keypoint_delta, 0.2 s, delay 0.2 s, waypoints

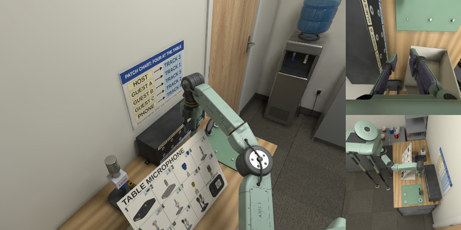R 42 650 664, -5 100 -7, 80 0 -60, 30. Base. Camera 828, -4 64 77, 100 6 0

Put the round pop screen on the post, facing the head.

R538507528500500500499500499 B500500500
